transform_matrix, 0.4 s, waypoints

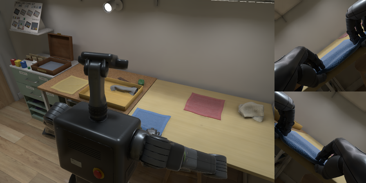R 389 -76 766, 68 17 -72, 70 17 70, 6, tips 15 36 124, 21 56 126, 4 59 126, -13 55 122, -28 57 109. L 388 63 766, 67 -17 -72, -70 17 -69, 8, tips 15 -34 125, 21 -57 125, 4 -57 125, -12 -58 121, -28 -90 109. Base. Camera -379 -359 1602, 76 36 -54, 43 -90 -1
right matrix: -0.242 0.697 0.675 0.389 0.970 0.173 0.169 -0.076 0.001 0.696 -0.718 0.766; gripper: 0.006; thumb: 0.015 0.036 0.124; index: 0.021 0.056 0.126; middle: 0.004 0.059 0.126; ring: -0.013 0.055 0.122; little: -0.028 0.057 0.109
left matrix: -0.240 -0.701 0.671 0.388 -0.971 0.170 -0.170 0.063 0.005 -0.692 -0.722 0.766; gripper: 0.008; thumb: 0.015 -0.034 0.125; index: 0.021 -0.057 0.125; middle: 0.004 -0.057 0.125; ring: -0.012 -0.058 0.121; little: -0.028 -0.090 0.109
base: 0.000 0.000 0.000

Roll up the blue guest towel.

right matrix: -0.242 0.697 0.675 0.389 0.970 0.173 0.169 -0.075 0.001 0.696 -0.718 0.770; gripper: 0.000; thumb: 0.016 0.048 0.120; index: 0.020 0.048 0.123; middle: 0.005 0.054 0.124; ring: -0.013 0.050 0.122; little: -0.028 0.053 0.109
left matrix: -0.239 -0.702 0.671 0.389 -0.971 0.170 -0.169 0.062 0.005 -0.692 -0.722 0.769; gripper: 0.000; thumb: 0.016 -0.048 0.120; index: 0.020 -0.049 0.123; middle: 0.004 -0.052 0.123; ring: -0.012 -0.050 0.121
